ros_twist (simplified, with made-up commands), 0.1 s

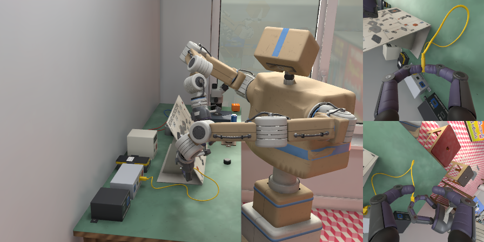R 365 -4 221, -5 42 -91, -8 90 42, 33, tips 0 -25 129, 0 24 131. L 461 -8 146, -22 -70 -68, -7 70 -71, 2, tips 0 9 129, 0 -9 130. Base. Camera 986 1202 785, -37 -87 -33, -92 39 1

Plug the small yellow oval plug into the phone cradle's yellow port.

right_twist: {linear: {x: 0.041, y: -0.024, z: 0.015}, angular: {x: 0.28, y: 0.03, z: 0.04}}
right_gripper: {position: 0.033}
right_thumb: {thumb_x: 0.000, thumb_y: 0.000, thumb_z: 0.000}
right_index: {index_x: 0.000, index_y: 0.000, index_z: 0.000}
left_twist: {linear: {x: -0.030, y: 0.027, z: 0.038}, angular: {x: 0.00, y: 0.00, z: 0.04}}
left_gripper: {position: 0.000}
left_thumb: {thumb_x: 0.000, thumb_y: 0.000, thumb_z: 0.000}
left_index: {index_x: 0.000, index_y: 0.000, index_z: 0.000}
cmd_vel: {linear: {x: 0.000, y: 0.000}, angular: {z: 0.00}}
